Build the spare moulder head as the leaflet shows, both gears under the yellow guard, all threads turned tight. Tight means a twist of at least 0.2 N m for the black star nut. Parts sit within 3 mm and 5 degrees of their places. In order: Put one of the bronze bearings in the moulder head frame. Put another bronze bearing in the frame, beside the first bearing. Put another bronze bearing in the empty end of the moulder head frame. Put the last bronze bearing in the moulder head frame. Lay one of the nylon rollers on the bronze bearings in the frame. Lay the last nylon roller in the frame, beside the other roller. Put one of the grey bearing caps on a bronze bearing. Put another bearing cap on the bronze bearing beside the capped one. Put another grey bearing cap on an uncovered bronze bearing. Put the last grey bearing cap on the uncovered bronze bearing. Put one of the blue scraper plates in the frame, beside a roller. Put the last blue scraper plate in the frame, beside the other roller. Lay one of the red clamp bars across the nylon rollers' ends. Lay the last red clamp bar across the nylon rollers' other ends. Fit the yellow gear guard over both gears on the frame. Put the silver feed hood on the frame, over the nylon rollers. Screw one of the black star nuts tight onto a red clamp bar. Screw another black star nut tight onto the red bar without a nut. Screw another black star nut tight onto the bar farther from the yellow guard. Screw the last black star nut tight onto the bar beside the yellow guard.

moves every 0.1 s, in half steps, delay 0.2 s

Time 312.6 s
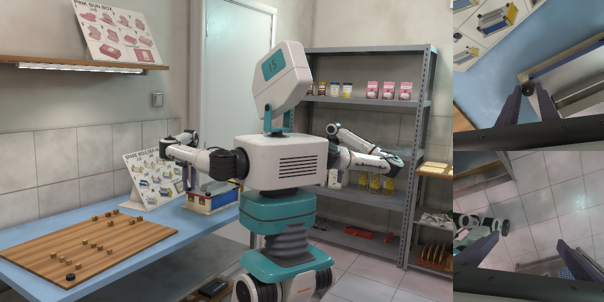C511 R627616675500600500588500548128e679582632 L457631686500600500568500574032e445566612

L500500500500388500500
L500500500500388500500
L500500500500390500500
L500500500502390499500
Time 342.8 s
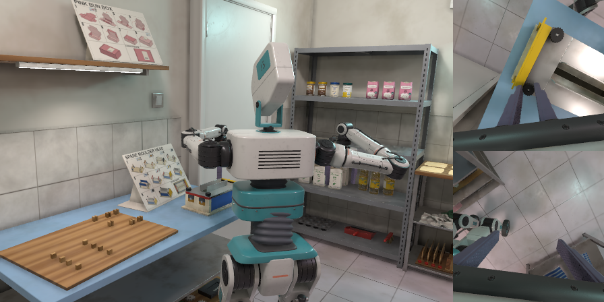C511 R642616678500600500597500524128e680581622 L494630736500600500487500401026e460565669

L498500501500612500500
L500500503500612500500
L500500503500612500500
L500500503500612500500
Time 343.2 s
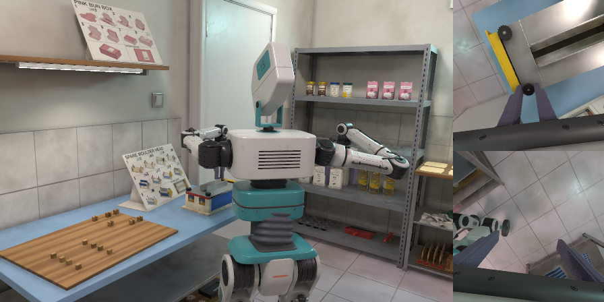C511 R642616678500600500597500524128e680581622 L494630736500600500412500452026e460566669

L500500503500612500500
L500500503500612500500
L501500504502612499500
L502500503502612499500
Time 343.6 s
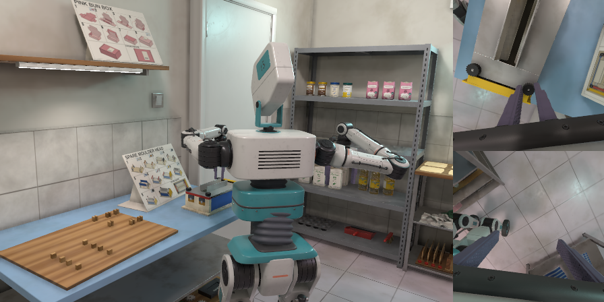C511 R642616678500600500597500524128e680581622 L493630736500600500406500533026e460566669

L502500503502612499500
L502500503502612499500
L502500503502610499500
L502500503500612500500
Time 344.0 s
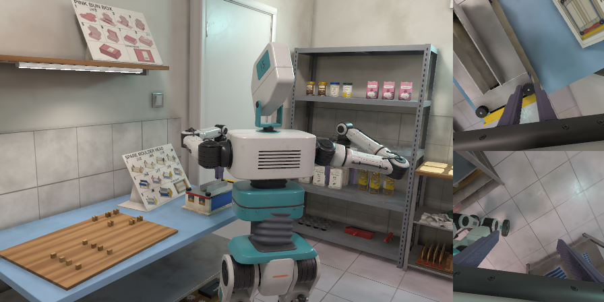C511 R642616678500600500597500524128e680581622 L493630736500600500452500588026e460566669

L503500500500612500500
L503500500500612500500
L503500500499612498500
L503500500499612498500
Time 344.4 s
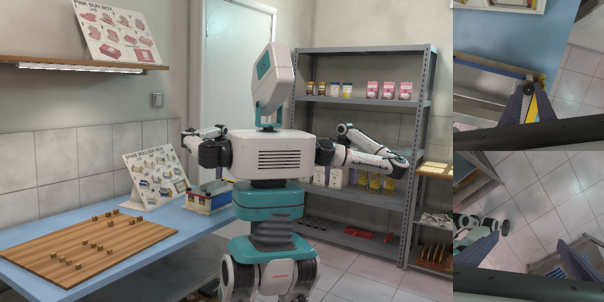C511 R642616678500600500597500524128e680581622 L493630736499600500542500591026e460565669

L503500500500612500500
L503500500500612500500
L502500499500612500500
L502498499500612500500
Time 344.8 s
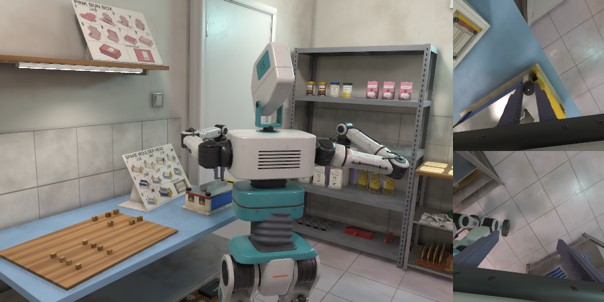C511 R642616678500600500597500524128e680581622 L493630736500600500592500539026e460566669

L502498499500586500500
L502498499500542500500
hold
hold
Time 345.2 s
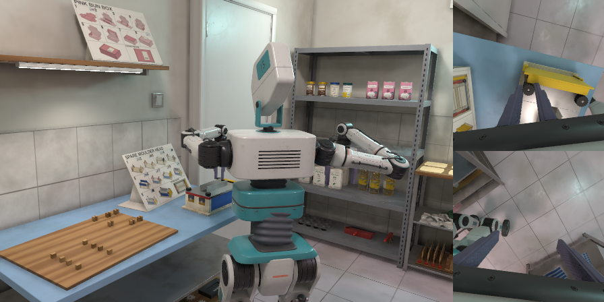C511 R642616678500600500597500524128e680581622 L494630736500600500596500471026e460566669

L500498500500500500510
L500498500500500500506
hold
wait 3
L500502500500492500500
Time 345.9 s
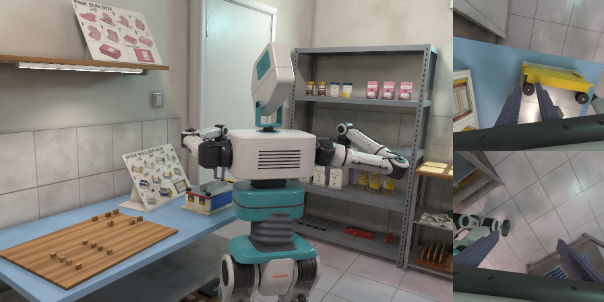C511 R642616678500600500597500524128e680581622 L494630736500600500595500470032e460565669

L500502500500454500500
L500500500500412500500
L499500498500392500500
L500500500500388500500
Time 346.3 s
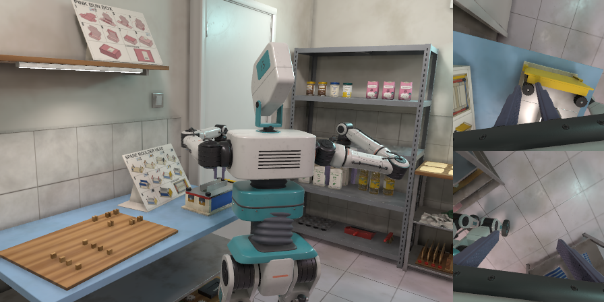C511 R642616678500600500597500524128e680581622 L494630736500600500599500484032e460566669

L500500500500388500500
L500500500499390498500
L500500500499390498500
L500500500500388500500
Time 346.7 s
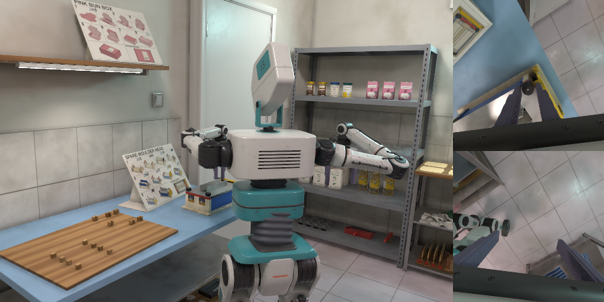C511 R642616678500600500597500524128e680581622 L494630736500600500579500561032e460566669

L500500500500388500500
L500500500500388500500
L500500500500388500500
L500500500500388500500
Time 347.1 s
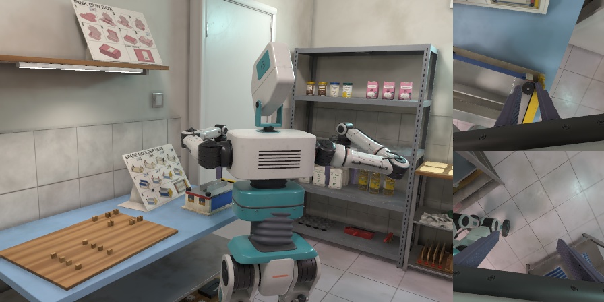C511 R642616678500600500597500524128e680581622 L494630736500600500508500600032e460566669

L500500500500388500500
L500500500500388500500
L500500500500390500500
L500500500500390500500
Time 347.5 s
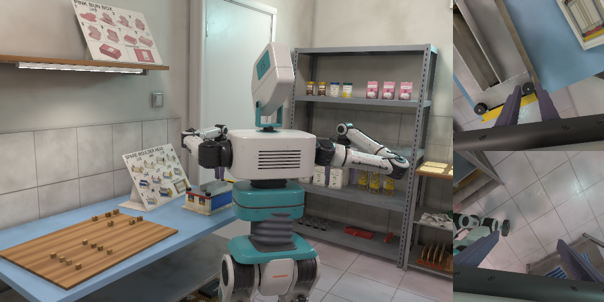C511 R642616678500600500597500524128e680581622 L494630736500600500431500572032e460566669

L500500500500388500500
L500500500500388500500
L500500500500388500500
L500500500500388500500
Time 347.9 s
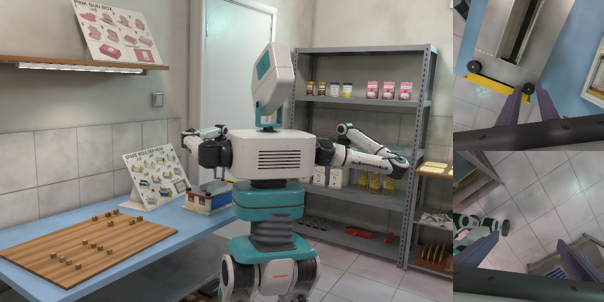C511 R642616678500600500597500524128e680581622 L494630736500600500400500498032e460566669

L500500500500388500500
L500500500500390500500
L500500500500390500500
L500500500498388501500
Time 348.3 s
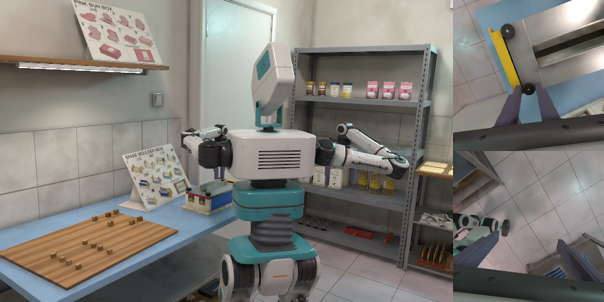C511 R642616678500600500597500524128e680581622 L494630736500600500443500418032e460566669

L500500500498388501500
L500500500500388500500
L500500500500388500500
L500500500500396500500
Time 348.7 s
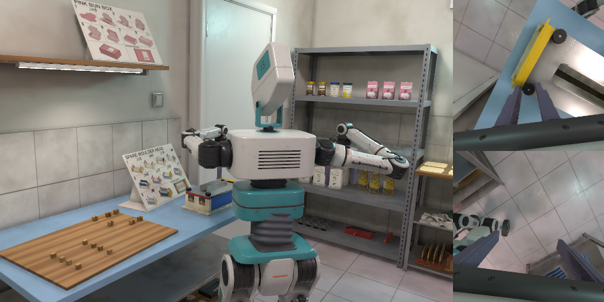C511 R642616678500600500597500524128e680581622 L494630736500600500512500401032e461566669

L500500500500436500500
L500500500500476500500
hold
hold
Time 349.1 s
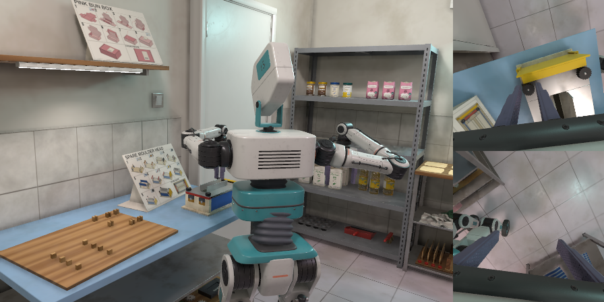C511 R642616678500600500597500524128e680581622 L494630736500600500573500431032e460566669

L500500500500502500481
hold
hold
hold
hold
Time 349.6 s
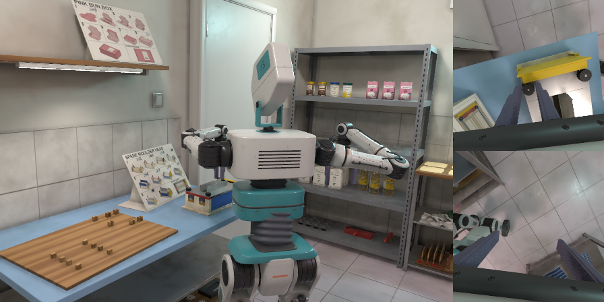C511 R642616678500600500597500524128e680581622 L494630736500600500574500433028e460566669

hold
L500500500500508500500
L500500500500546500500
L500500500500588500500
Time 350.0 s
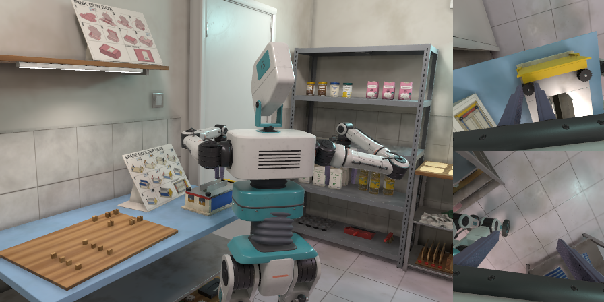C511 R642616678500600500597500524128e680581622 L494630736500600500573500432024e460566669

L500500500500608500500
L500500500500610500500
L498500501500610500500
L498500501500612500500
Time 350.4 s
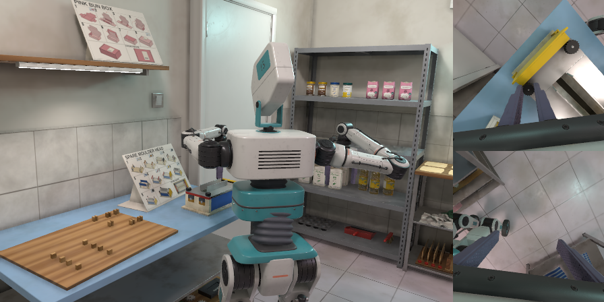C511 R642616678500600500597500524128e680581622 L494630736500600500518500402024e460566669

L498500501500612500500
L498500501500612500500
L500500503500612500500
L500500503500612500500
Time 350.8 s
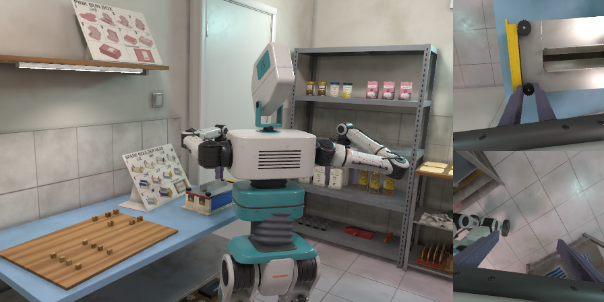C511 R642616678500600500597500524128e680581622 L494630736500600500439500420024e460566669

L500500503500610500500
L500500503500610500500
L500500503500612500500
L500500503500612500500
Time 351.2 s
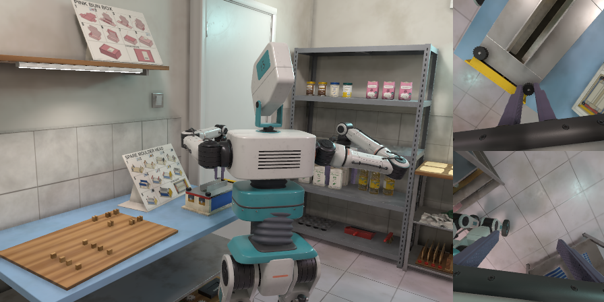C511 R642616678500600500597500524128e680581622 L494630736500600500400500491024e460566669

L501500502502612499500
L502498503502612499500
L502498503500612500500
L502498503500612500500
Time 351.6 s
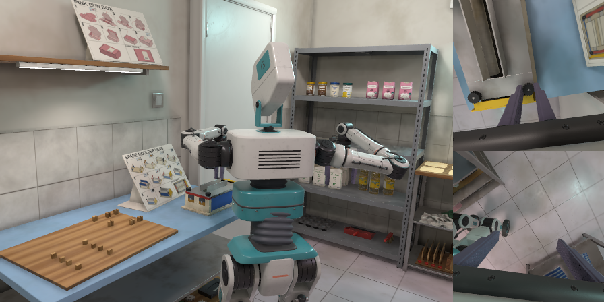C511 R642616678500600500597500524128e680581622 L493630736500600500427500568024e460566669

L501498502500612500500
L501498502502612499500
L503498500500612500500
L503498500500612500500
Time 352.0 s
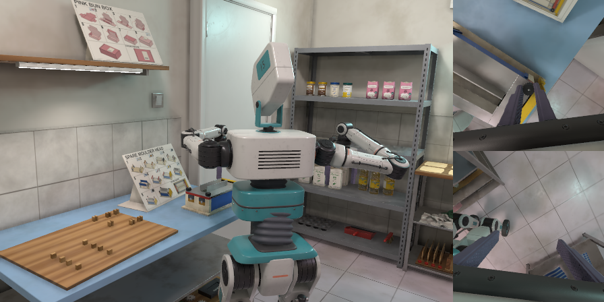C511 R642616678500600500597500524128e680581622 L493630736500600500512500599024e460566669

L503498500500612500500
L503498500500612500500
L503498500499612498500
L502498499500612500500
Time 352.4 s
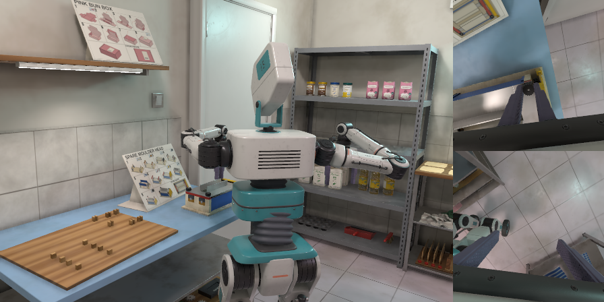C511 R642616678500600500597500524128e680581622 L493630736500600500575500566024e460566669

L502498499500612500500
L502498499500604500500
L502498499500566500500
hold
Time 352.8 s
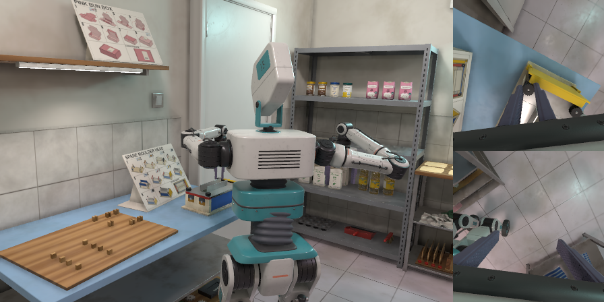C511 R642616678500600500597500524128e680581622 L494630736500600500599500489024e460566669

hold
L500498500
hold
L500498500500500500510
L500498500500500500508
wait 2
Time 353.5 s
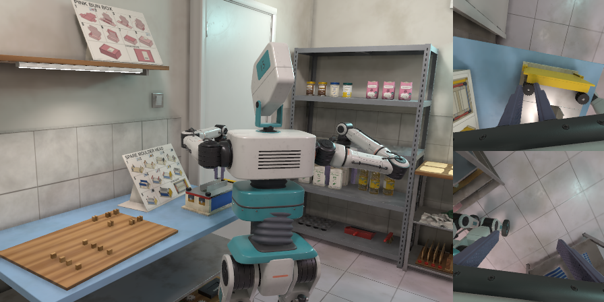C511 R642616678500600500597500524128e680581622 L494630736500600500595500470024e460566669

L500500500500492500500
L500500500500454500500
L500500500500412500500
L500500500500392500500
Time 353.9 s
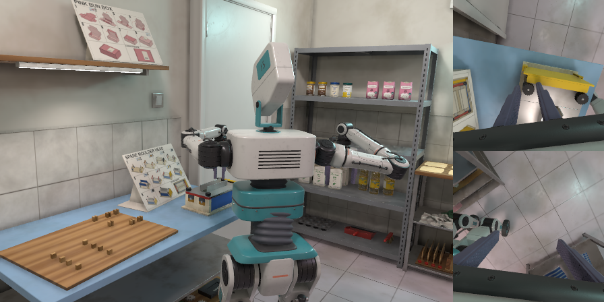C511 R642616678500600500597500524128e680581622 L494630736500600500596500472034e460566669

L500500500499390498500
L499502498499388498500
L499502498500388500500
L500500500500388500500
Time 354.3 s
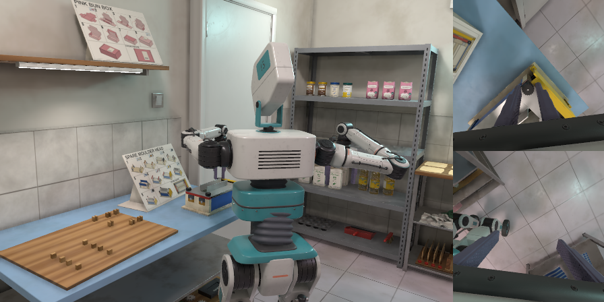C511 R642616678500600500597500524128e680581622 L494630736500600500590500543032e460566669

L500498500500388500500
L500500500500388500500
L500500500500390500500
L500500500500390500500
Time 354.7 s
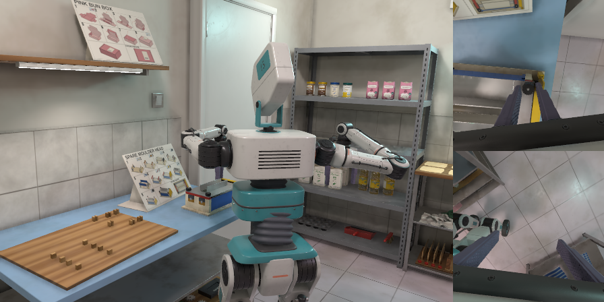C511 R642616678500600500597500524128e680581622 L494630736500600500518500598032e460566669

L500500500500388500500
L500500500500388500500
L500500500500388500500
L500500500500388500500
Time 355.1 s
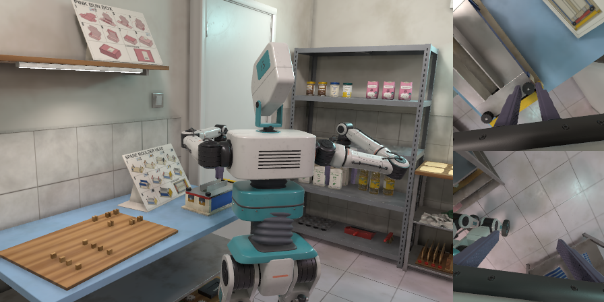C511 R642616678500600500597500524128e680581622 L494630736500600500448500585032e460566669

L500500500500396500500
L500500500500436500500
L500500500500478500500
L500500500500496500500
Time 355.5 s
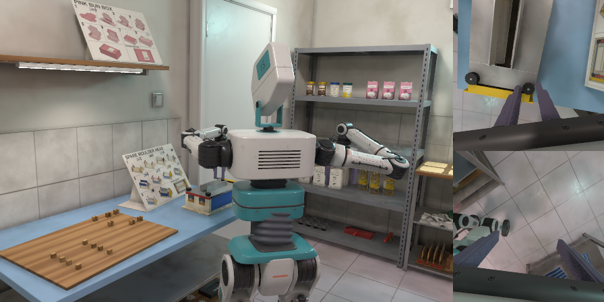C511 R642616678500600500597500524128e680581622 L494630736500600500401500514032e460566669

hold
hold
L500500500500500500481
hold
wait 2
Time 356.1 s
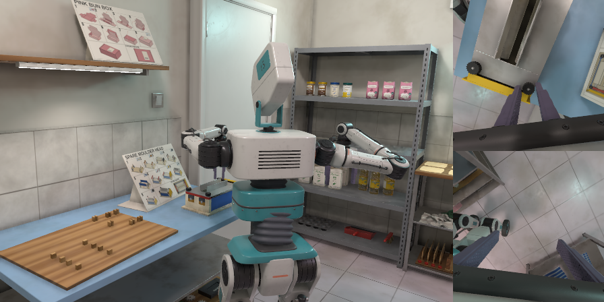C511 R642616678500600500597500524128e680581622 L494630736500600500400500510032e460566669

hold
hold
L501500502500508500500
L501500502500548500500
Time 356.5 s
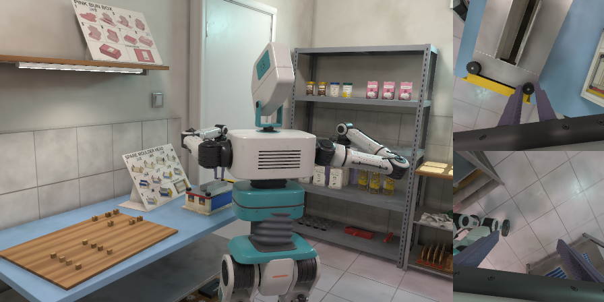C511 R642616678500600500597500524128e680581622 L494630736500600500400500510025e460566669

L501500502500588500500
L501500502502608499500
L501500502502612499500
L500500500500612500500
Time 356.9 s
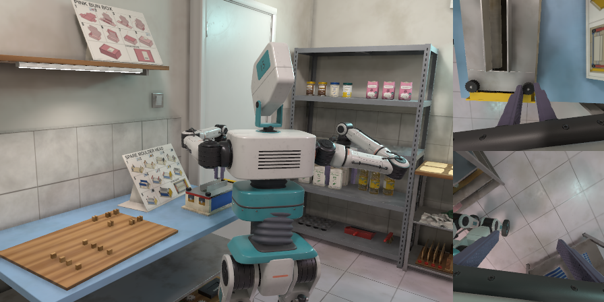C511 R642616678500600500597500524128e680581622 L494630736500600500414500552025e461566669

L499500498500610500500
L497500500500612500500
L498500501500612500500
L498500501501612502500
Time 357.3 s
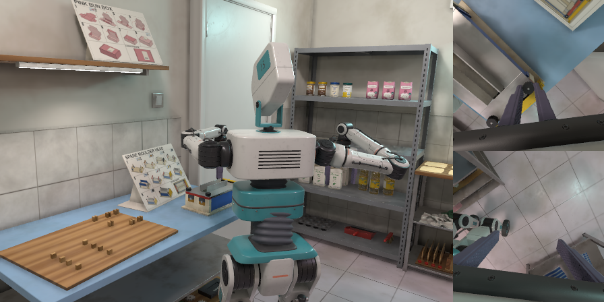C511 R642616678500600500597500524128e680581622 L494630736501600500490500600024e460566669

L498500501501614502500
L498500501500616500500
L500500503500608500500
L500500503500568500500
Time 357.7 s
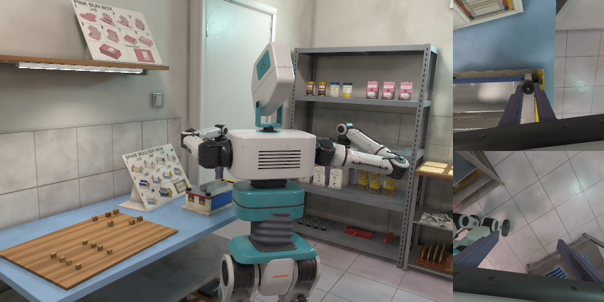C511 R642616678500600500597500524128e680581622 L494630736500600500567500575024e460566669

L500500503501528502500
hold
hold
L501500502500504500527
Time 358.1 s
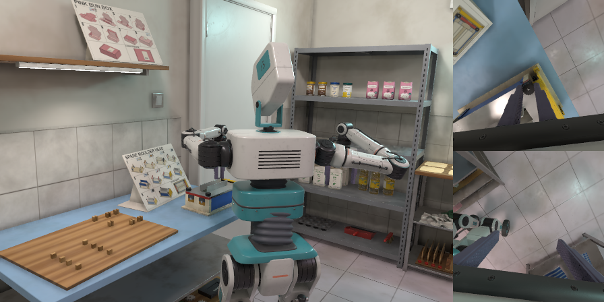C511 R642616678500600500597500524128e680581622 L494630736500600500585500552025e460566669

hold
hold
hold
hold
hold
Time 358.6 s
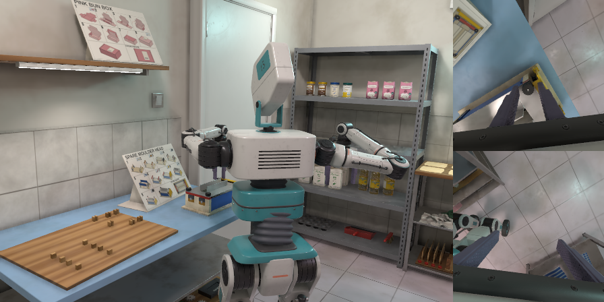C511 R642616678500600500597500524128e680581622 L494630736500600500586500551051e461566669

L499492498
L496480498
L482464496
L458454492
L433450485
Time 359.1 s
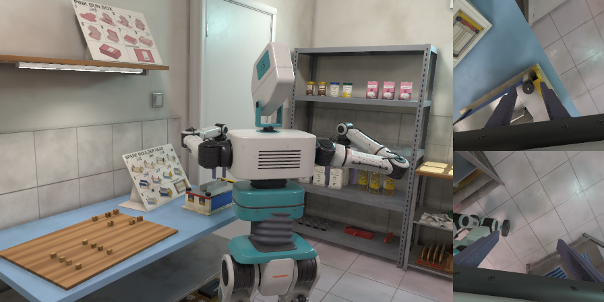C511 R642616678500600500597500524128e680581622 L493627736500600500586500551052e459564668

L415450482
L404452480
L404452480
L415458482
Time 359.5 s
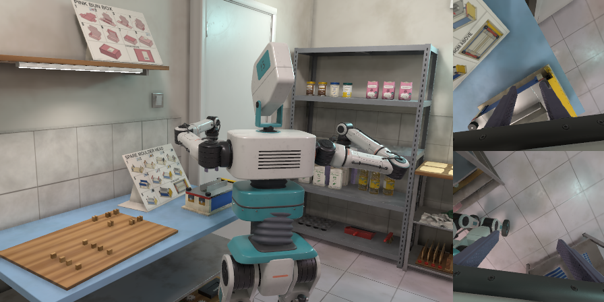C511 R642616678500600500597500524128e680581622 L480617733500600500586500551052e451560665

L431466485
L454478490
L480490497
L497498500
